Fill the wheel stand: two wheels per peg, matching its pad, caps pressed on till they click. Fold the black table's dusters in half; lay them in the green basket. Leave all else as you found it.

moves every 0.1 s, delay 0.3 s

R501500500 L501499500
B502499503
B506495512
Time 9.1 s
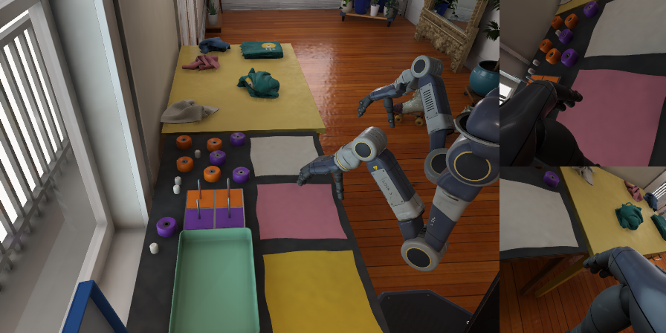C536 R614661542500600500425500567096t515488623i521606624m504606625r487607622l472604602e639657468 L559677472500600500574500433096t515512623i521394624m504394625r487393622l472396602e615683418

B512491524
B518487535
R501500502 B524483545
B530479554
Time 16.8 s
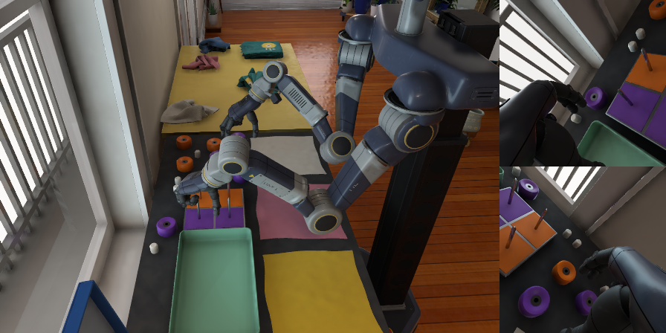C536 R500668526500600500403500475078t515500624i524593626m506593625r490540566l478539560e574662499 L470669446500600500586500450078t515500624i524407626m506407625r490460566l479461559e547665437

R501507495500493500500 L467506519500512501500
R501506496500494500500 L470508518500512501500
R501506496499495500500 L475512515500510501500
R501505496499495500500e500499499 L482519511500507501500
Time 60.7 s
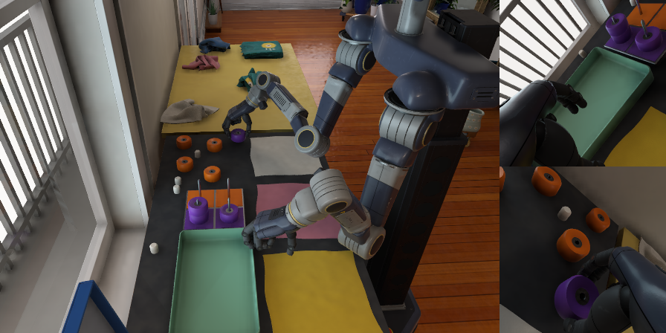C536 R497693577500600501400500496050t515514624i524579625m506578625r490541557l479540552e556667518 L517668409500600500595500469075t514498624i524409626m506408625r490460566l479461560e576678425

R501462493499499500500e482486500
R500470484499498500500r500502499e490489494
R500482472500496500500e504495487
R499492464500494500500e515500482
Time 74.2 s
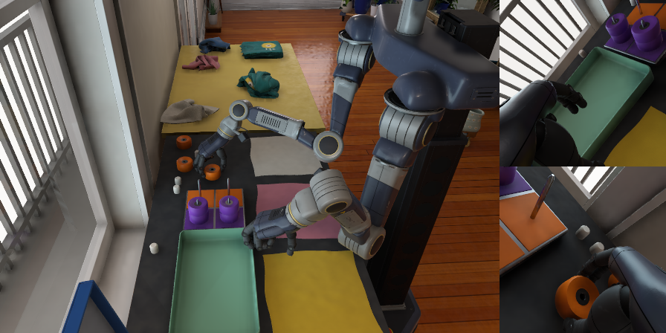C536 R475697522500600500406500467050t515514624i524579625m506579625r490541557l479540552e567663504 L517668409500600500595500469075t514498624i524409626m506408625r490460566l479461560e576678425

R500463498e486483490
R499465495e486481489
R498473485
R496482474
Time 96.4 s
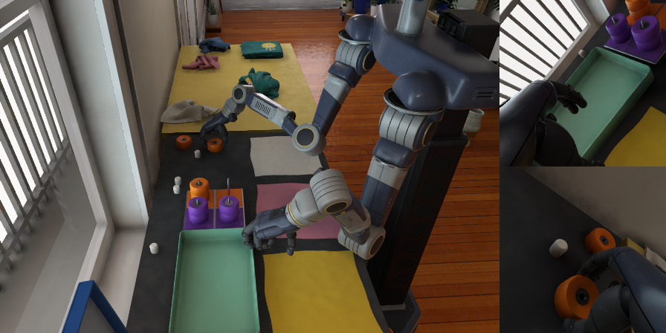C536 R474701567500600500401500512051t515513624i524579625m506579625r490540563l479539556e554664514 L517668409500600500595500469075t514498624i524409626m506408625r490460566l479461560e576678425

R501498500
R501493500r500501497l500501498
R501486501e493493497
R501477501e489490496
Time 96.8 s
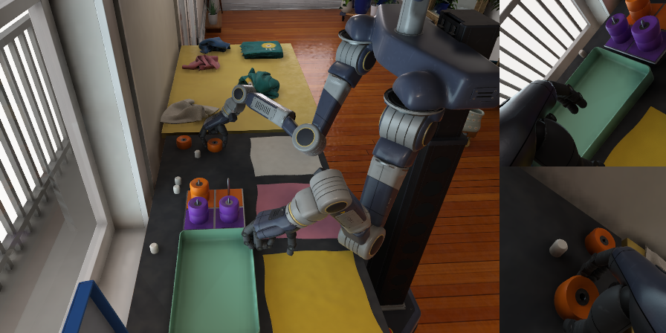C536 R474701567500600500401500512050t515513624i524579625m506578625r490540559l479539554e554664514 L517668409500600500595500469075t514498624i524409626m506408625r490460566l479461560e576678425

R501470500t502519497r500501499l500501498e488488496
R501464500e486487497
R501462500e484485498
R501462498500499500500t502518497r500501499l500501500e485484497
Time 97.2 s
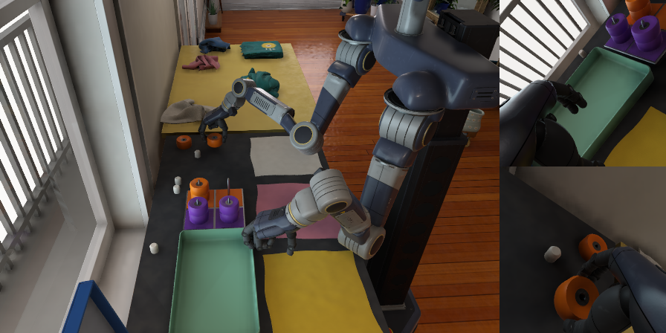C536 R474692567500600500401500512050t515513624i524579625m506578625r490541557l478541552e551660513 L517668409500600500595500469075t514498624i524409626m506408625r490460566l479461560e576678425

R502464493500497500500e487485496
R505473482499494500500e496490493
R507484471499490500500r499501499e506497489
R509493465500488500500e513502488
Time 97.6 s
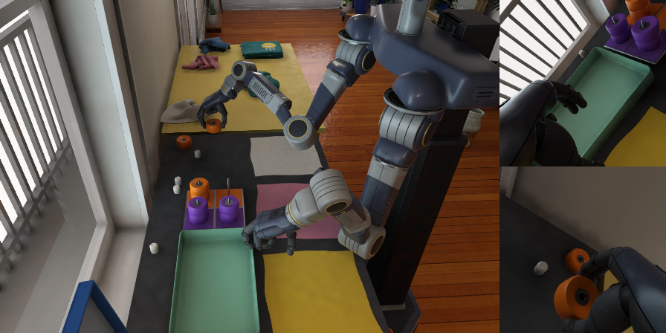C536 R474676566500600500401500510050t515513624i524579625m506578625r490542556l478542551e545654511 L517668409500600500595500469075t514498624i524409626m506408625r490460566l479461560e576678425

R509498463500488500500e517505488
R509500462500488500500e518505489
R509501463500488500500e517504490
R509501463499487500500e517504491
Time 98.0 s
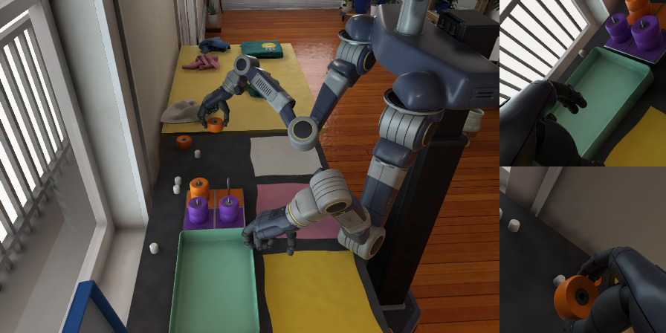C536 R477672551500600500400500494050t516513624i524579625m506578625r490543556l478542551e550654506 L517668409500600500595500469075t514498624i524409626m506408625r490460566l479461560e576678425

R509501462499487500500e516503492
R509500463500488500500e516503492
R509500463500488500500e515502493
R510500463500488500500e514502494
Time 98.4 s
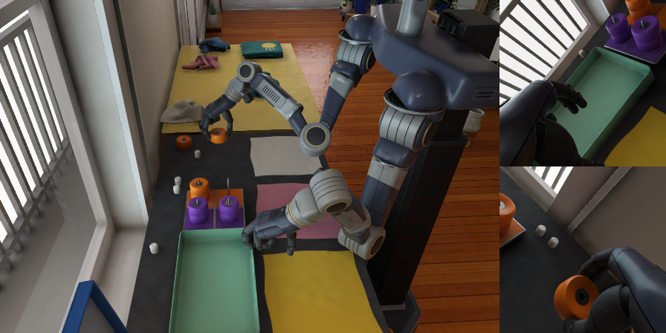C536 R481672534500600500403500475050t516513624i524579625m506578625r490543556l478542551e558656502 L517668409500600500595500469075t514498624i524409626m506408625r490460566l479461560e576678425

R510501462500488499500e514502494
R509501462499488499500e512501495
R509500463499487500500e512500495
R509500464500487500500e511499494
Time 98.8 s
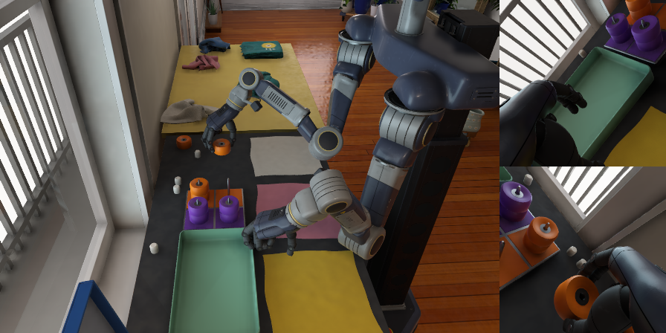C536 R484673517500600501410500457050t516513624i524579625m506578625r490543556l478542551e565657498 L517668408500600500595500469075t514498624i524409626m506408625r490460566l479461560e576678425

R509500464500488500500e510499495
R508500467499489500500e508499496
R507500471499491500500e506499496
R505500479500493500500e504499497
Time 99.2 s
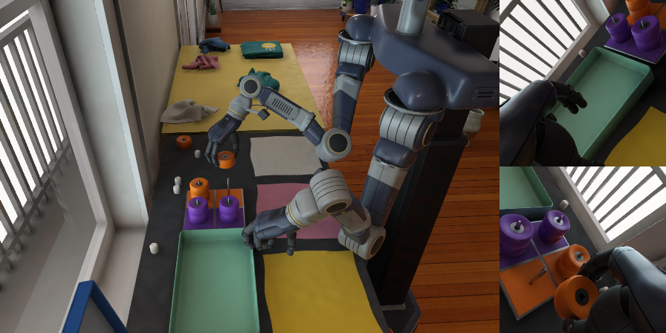C536 R487673500500600501419501441050t516513624i524579625m506578625r490543556l478542551e570657496 L517668408500600500595500469075t514498624i524409626m506408625r490460566l479461560e576678425

R504500487500495500500e503499498
R503499495
R502499499
hold
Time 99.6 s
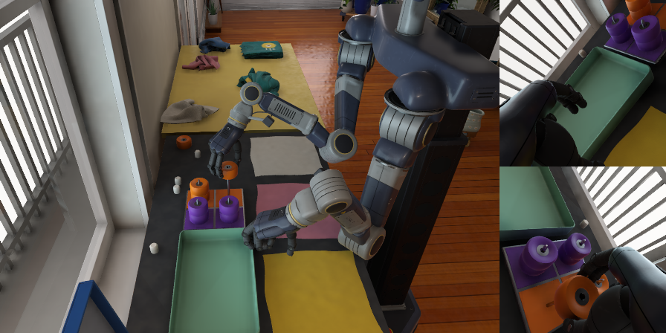C536 R489674490500600501427501432050t516513624i524579625m506578625r490543556l478542551e572657495 L517668408500600500595500469075t514498624i524409626m506408625r490460566l479461560e576678425

hold
R500502501
R499505502
R500507502
R501507501
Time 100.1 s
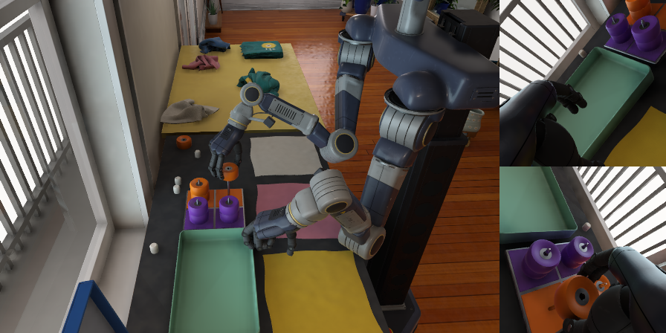C536 R489674489500600500427500432050t516513624i524579625m506578625r490543556l478542551e573657495 L517668408500600500595500469075t514498624i524409626m506408625r490460566l479461560e576678425

R501507501t500518498
R501507501
R501508501
R501510501
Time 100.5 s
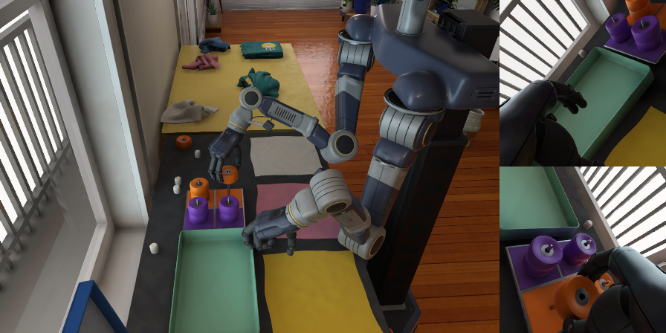C536 R489678489500600500427500432050t515513624i524579625m506578625r490543556l478542551e574659496 L517668409500600500595500469075t514498624i524409626m506408625r490460566l479461560e576678425

R501513501
R501515501
R501517502
R501517501e505505504
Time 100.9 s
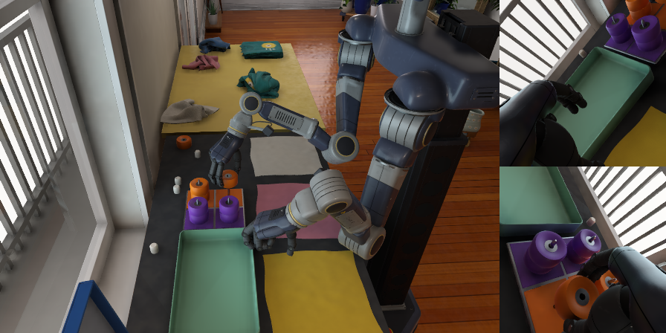C536 R489682489500600500427500432050t514513624i524579625m506578625r490543556l478542551e575661498 L517668408500600500595500469075t514498624i524409626m506408625r490460566l479461560e576678425

R501517501e505504503
R501517501e505505504
R501515501t502518497
R501512502
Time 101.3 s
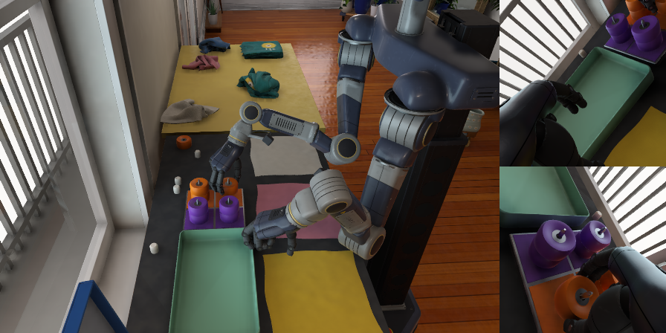C536 R489690489500600500427500432050t514513624i524579625m506578625r490543556l478542551e578664500 L517668408500600500595500469075t514498624i524409626m506408625r490460566l479461560e576678425

R501506501
hold
hold
R501500501t501514498i499493499m500493498
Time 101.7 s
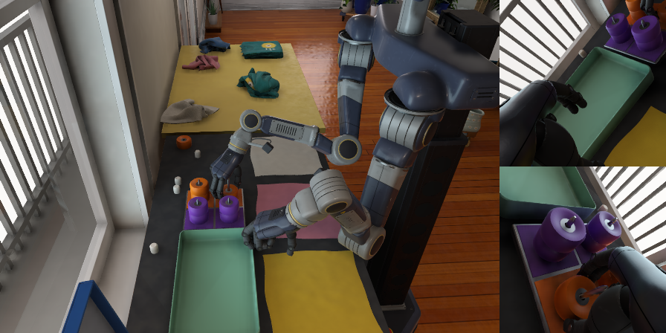C536 R489696489500600500427500432050t515513624i524579625m506578625r490543556l478542551e579665502 L517668408500600500595500469075t514498624i524409626m506408625r490460566l479461560e576678425

Rt500505500i500498500m500498500
Rt500499500i500501500m500501500
Rt500498500i500502500m500502500
Rt500497500i500503500m500503500
Rt500496500i500504500m500504500
Rt500490500i500510500m500512500r500500503l501498503
Rt500492500i500509500m500510500r500499504l500499503
Rr500498507l500499504
Rr500499504
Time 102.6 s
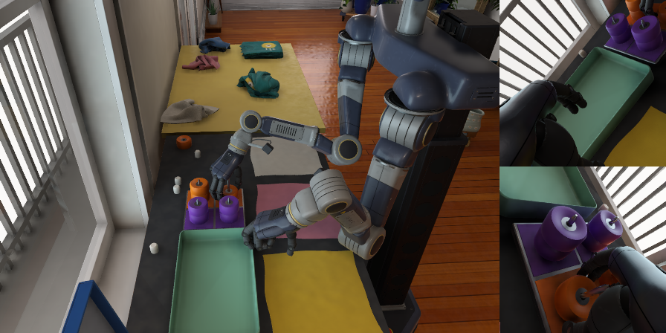C536 R489696489500600500427500432063t515507624i524585625m506585625r490543557l478541552e579665502 L517668409500600500595500469075t514498624i524409626m506408625r490460566l479461560e576678425

Rr500501503l501498504
Rr500500502
Rr500500502l501499503
hold
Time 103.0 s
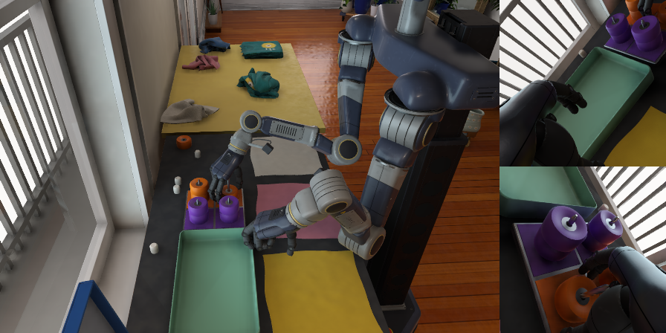C536 R489696489500600500427500432075t515501624i524591625m506592625r490541563l478540556e579665502 L517668408500600500595500469075t514498624i524409626m506408625r490460566l479461560e576678425

Rr500500501
R501498501r500499501
R501493501
R501486501r500499501
R501478501
R500472501
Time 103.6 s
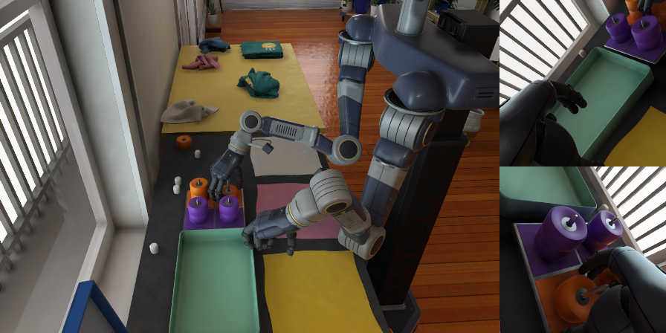C536 R489695489500600500427500432075t515501624i524591625m506592625r490541565l479539559e579665502 L517668408500600500595500469075t514498624i524409626m506408625r490460566l479461560e576678425

R500469501e490487488
R501468501e490485488
R500470504e488486490
R497474508500501500500
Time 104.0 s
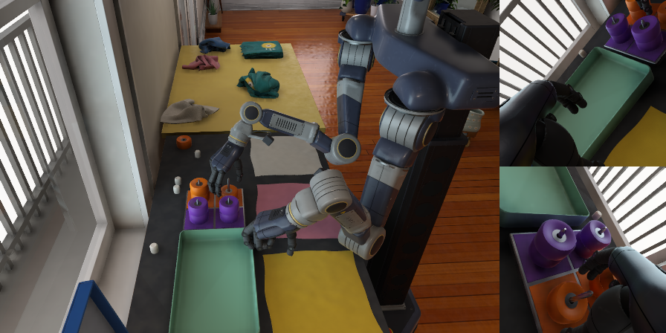C536 R489685489500600500427500432075t515501624i524591625m506592625r490540566l479539559e576661498 L517668408500600500595500469075t514498624i524409626m506408625r490460566l479461560e576678425

R493482514500503500500
R489490521500505500500
R485496528500507500500
R483499533500508500500
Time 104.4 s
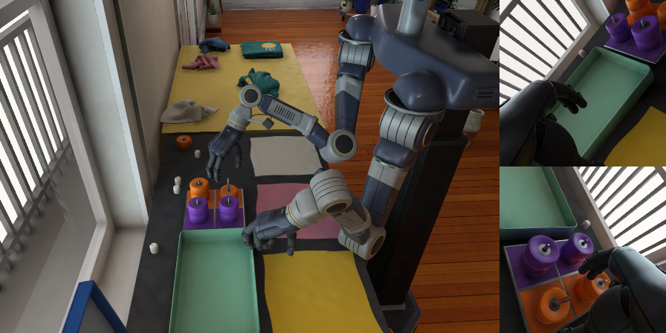C536 R488673491500600500426500433075t515501624i524591625m506592625r490540566l479539559e570656495 L517668408500600500595500469075t514498624i524409626m506408625r490460566l479461560e576678425

R482500536500509500500e480495505
R480500537500509500500e479493506
R479500538500510501500e478494508
R480501539500510501500e478495510
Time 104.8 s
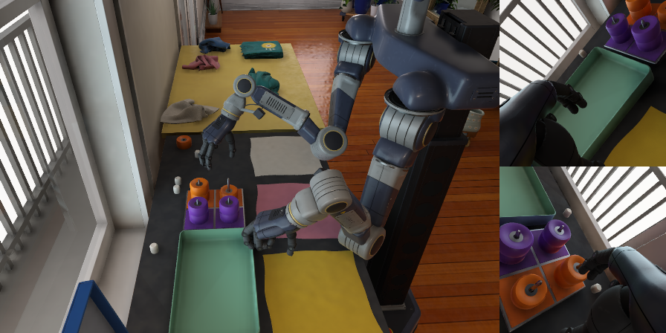C536 R481672504500600500419500441075t515501624i524591625m506592625r490540566l479539559e562655497 L517668409500600500595500469075t514498624i524409626m506408625r490460566l479461560e576678425

R480500539500509500500e477494511
R480499539500509500500e476493513
R480500538500510501500e478493514
R480500538500510501500e478493515
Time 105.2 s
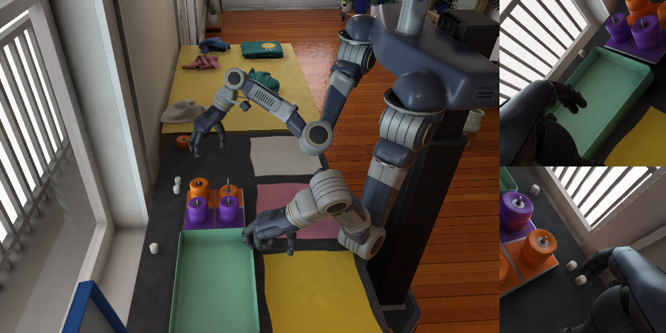C536 R472672521500600500411500454075t515501624i524591625m506592625r490540566l479539559e552652502 L517668408500600500595500469075t514498624i524409626m506408625r490460566l479461560e576678425

R480500539500510500500e478492516
R480500539500509500500e478492518
R479500538500509501500e479491518
R480500538500510501500
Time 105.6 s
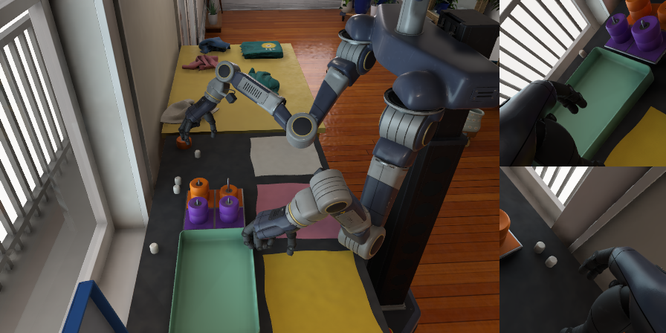C536 R463672538500600500405500467075t515501624i524591625m506592625r490540566l479539559e542648509 L517668409500600500595500469075t514498624i524409626m506408625r490460566l479461560e576678425

R480500538500510501500
R480500538500509500500
R481502536501509500500
R483507533501508501500
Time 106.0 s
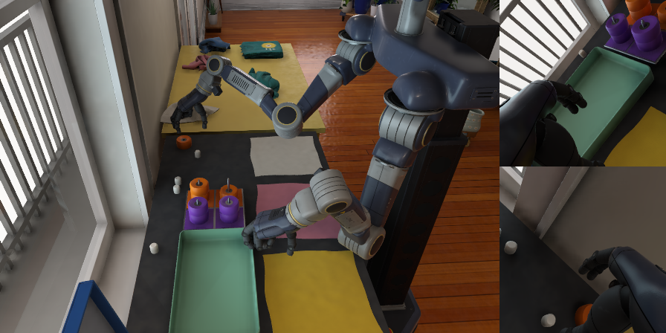C536 R454673555500600500402500482075t515501624i524591625m506592625r490540566l479539559e533644518 L517668409500600500595500469075t514498624i524409626m506408625r490460566l479461560e576678425

R488517524500506501500e494499515
R493526515500504501500e499504510
R498529507
R500528502
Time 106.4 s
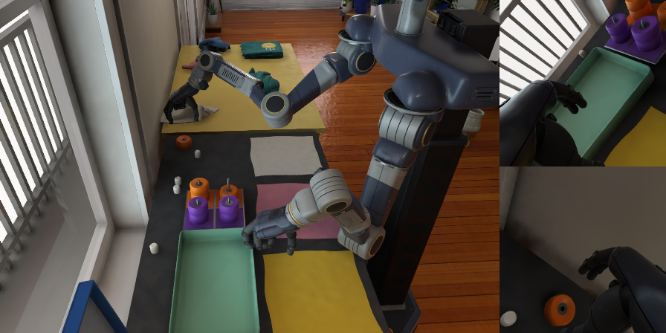C536 R446675570500600500400500494075t515501624i524591625m506592625r490540566l479539559e528642527 L517668409500600500595500469075t514498624i524409626m506408625r490460566l479461560e576678425

R501521500
R501514500
R501507500
R502501500500501500500
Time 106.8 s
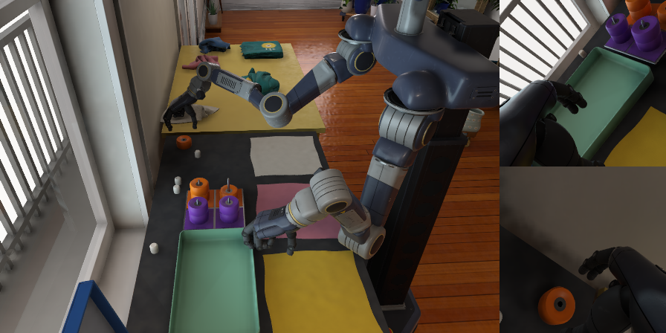C536 R444688573500600500400500496075t515501624i524591625m506592625r490540566l479539559e530646529 L517668409500600500595500469075t514498624i524409626m506408625r490460566l479461560e576678425

hold
R501499500
R501500500
R501504500
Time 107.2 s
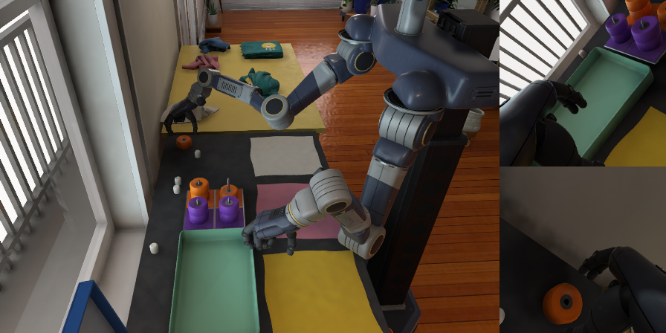C536 R444690573500600500400500497075t515501624i524591625m506592625r490540566l479539559e530647529 L517668409500600500595500469075t514498624i524409626m506408625r490460566l479461560e576678425

R501508500
R501512500
R501514501
R501515501
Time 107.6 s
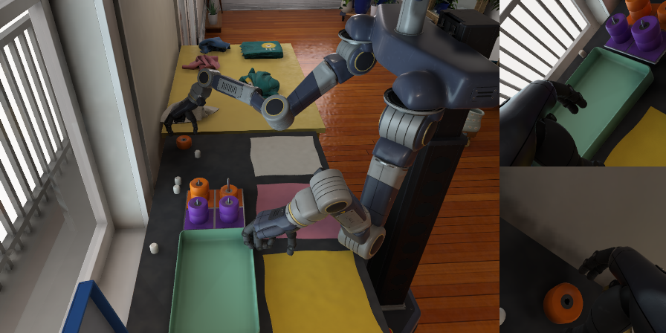C536 R444692573500600500400500497075t515501624i524591625m506592625r490540566l479539559e531648529 L517668409500600500595500469075t514498624i524409626m506408625r490460566l479461560e576678425

R500514500
R501512499
R501508500
R501504500
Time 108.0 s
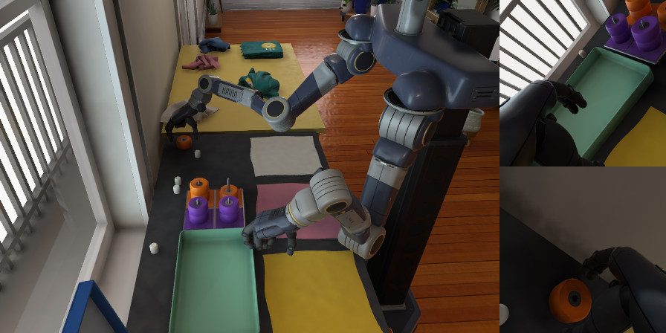C536 R444698573500600500400500497075t515501624i524591625m506592625r490540566l479539559e532650530 L517668409500600500595500469075t514498624i524409626m506408625r490460566l479461560e576678425

hold
hold
hold
Rt500509500i500491500m500492500
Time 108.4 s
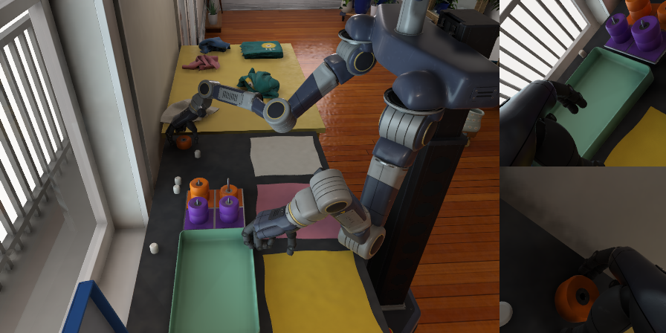C536 R444701573500600500400500497075t515501624i524591625m506592625r490540566l479539559e532651531 L517668409500600500595500469075t514498624i524409626m506408625r490460566l479461560e576678425

Rt500513500i500488500m500488500
Rt500512500i500488500m500488500
Rt500502500i500499500m500499500
Rt500507500i499497500m500498500r500500499l500500499
Rt501513499i499494500m500495499r500500497l501500497
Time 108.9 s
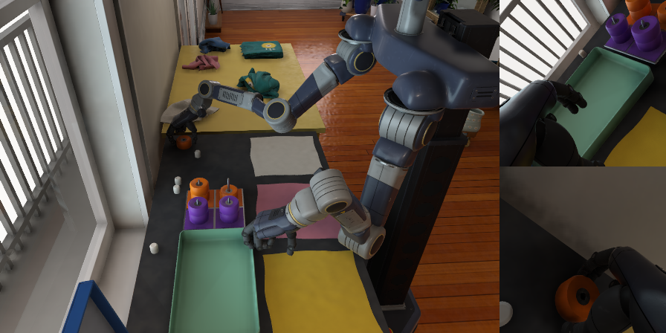C536 R444701573500600500400500497054t515512624i524581625m506581625r490540566l479539559e532651531 L517668409500600500595500469075t514498624i524409626m506408625r490460566l479461560e576678425

Rt501517498i499491499m500492498
Rr500500497
Rt501518497i499489498m500491498r500500497l501501498
Rl501501498
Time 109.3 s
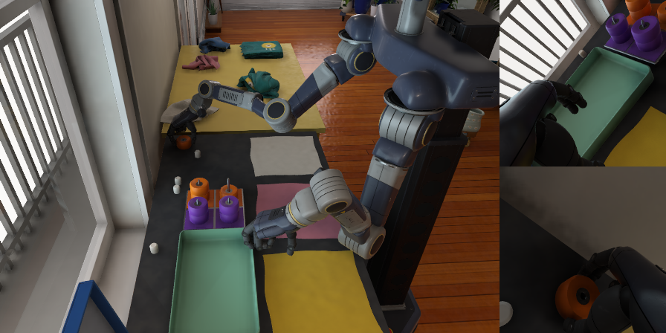C536 R444701573500600500400500497050t515514624i523580626m506580625r490540563l479539557e532651531 L517668409500600500595500469075t514498624i524409626m506408625r490460566l479461560e576678425

Rr500500497l500500498
Rr500501497l500500498
hold
R501496500r500501497l500501498e497496498
R501490500
R501481500
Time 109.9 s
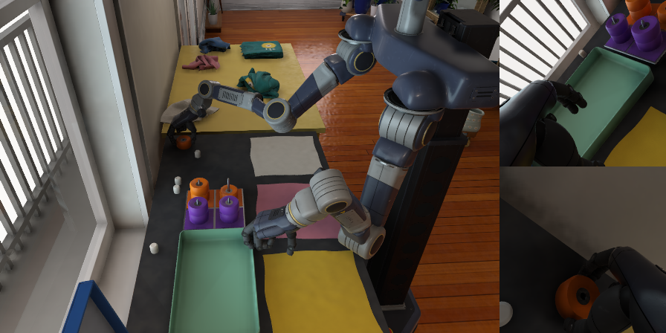C536 R444701573500600500400500497050t515514624i523579625m506579625r490541559l479540553e532651531 L517668409500600500595500469075t514498624i524409626m506408625r490460566l479461560e576678425

R501473501r500501499l500501499
R501467501
R501464501
R502462499r499501499
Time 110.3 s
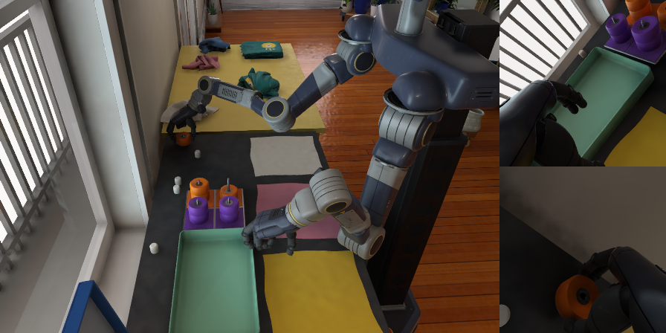C536 R444694572500600500400500497050t515514624i523579625m506579625r490541557l478541552e531648529 L517668409500600500595500469075t514498624i524409626m506408625r490460566l479461560e576678425

R503462497500499500500e492483495
R506467490500497500500
R512477480500495500500
R517487473500494500500
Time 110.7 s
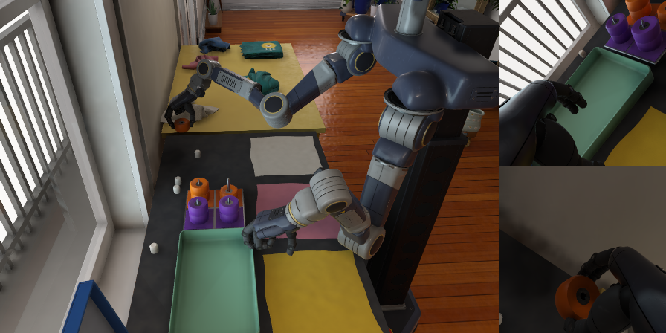C536 R445678572500600500400500497050t515514624i523579625m506579625r490542556l478541551e528642527 L517668409500600500595500469075t514498624i524409626m506408625r490460566l479461560e576678425

R519495468500494500500
R520499467500493499500
R520500467499493499500e516507480
R520501467499493500500e517506480
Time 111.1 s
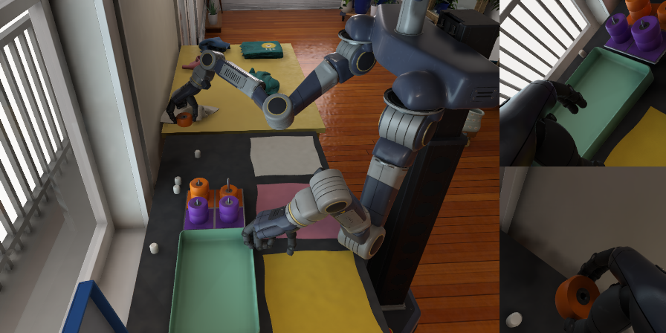C536 R451672561499600500401499489050t515514624i523579625m506579625r489542556l478541551e532644519 L517668409500600500595500469075t514498624i524409626m506408625r490460566l479461560e576678425

R520501467500493500500e519508482
R521501468500493499500e519508484
R520500468500493500500e519507485
R520500467500493500500
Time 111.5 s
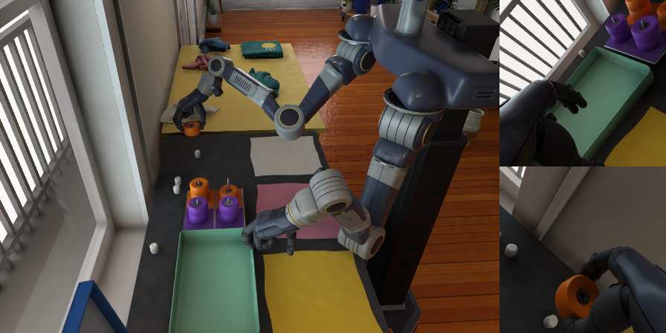C536 R459672545499600500403500478050t515514624i523579625m506579625r489542556l478541551e540647510 L517668409500600500595500469075t514498624i524409626m506408625r490460566l479461560e576678425

R520500467500493499500
R520501467499493499500
R519500468499493500500
R520500468500493500500e521505489
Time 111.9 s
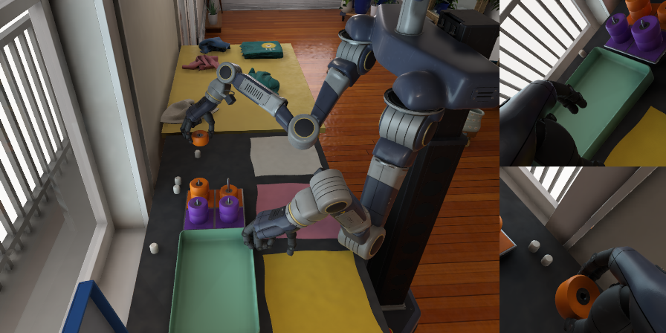C536 R467672530500600501405500467050t515514624i523579625m506579625r489542556l478541551e550651504 L517668409500600500595500469075t514498624i524409626m506408625r490460566l479461560e576678425

R520500467500493500500e521503489
R520501468500493500500e521504491
R520501468500492500500
R520500468499492499500
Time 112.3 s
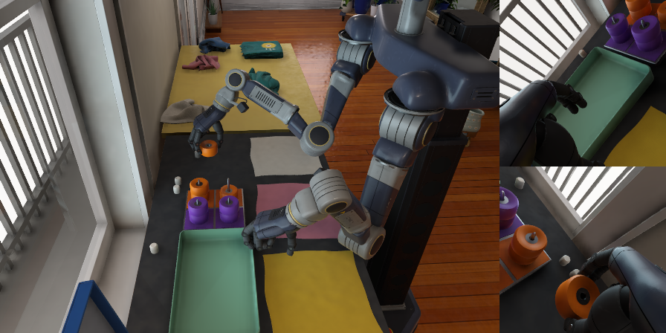C536 R475673515500600500409500458050t515514624i523579625m506579625r489542556l478541551e559654499 L517668409500600500595500469075t514498624i524409626m506408625r490460566l479461560e576678425

R520500467499493499500
R518500469500494500500
R516500473500494500500e516501495
R514500479500495500500
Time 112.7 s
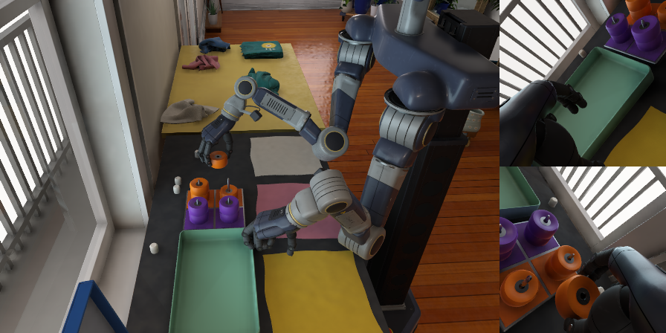C536 R483674500500600500415500447050t515514624i523579625m506579625r489542556l478541551e569657496 L517668408500600500595500469075t514498624i524409626m506408625r490460566l479461560e576678425

R510499486499497500500
R506499492499498500500
hold
hold
